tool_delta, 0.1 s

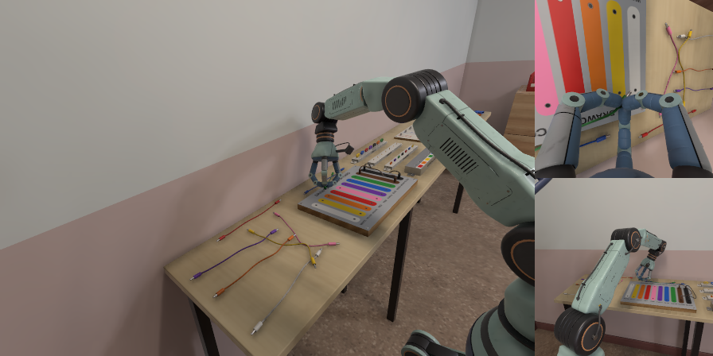R 153 426 805, -11 85 -52, -94 -25 -22, 4, tips 0 -11 133, 6 3 130, -9 7 133. Base. Camera 495, -4 42 91, 100 9 0

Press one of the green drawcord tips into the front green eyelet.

R494494474498497524496t500507495i499500500m506493494 B500500500
